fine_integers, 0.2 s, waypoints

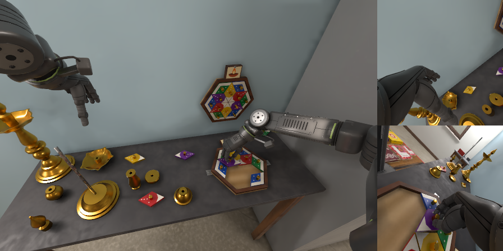R 482 -280 45, 0 0 -100, 1 100 0, 5, tips 13 29 104, 21 49 106, 5 45 105, -8 34 51, -18 34 46. L 502 139 343, 0 0 -100, -100 1 0, 81, tips 13 10 103, 18 -89 104, 3 -90 105, -11 -90 102, -24 -88 86. Base. Camera 142 -26 555, 74 -18 -65, -23 -97 0
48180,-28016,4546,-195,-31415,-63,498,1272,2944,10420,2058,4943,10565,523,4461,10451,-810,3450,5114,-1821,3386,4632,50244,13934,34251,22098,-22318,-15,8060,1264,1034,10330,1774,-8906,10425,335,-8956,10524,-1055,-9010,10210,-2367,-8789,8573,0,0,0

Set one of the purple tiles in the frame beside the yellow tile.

48301,-28024,4587,-949,-31458,81,0,1350,3310,10319,1975,4656,10461,522,4460,10435,-813,3458,5098,-1795,3386,4652,50236,13923,34261,22100,-22318,-14,8060,1264,1035,10330,1774,-8906,10425,335,-8956,10524,-1055,-9010,10210,-2367,-8789,8573,14,2,0
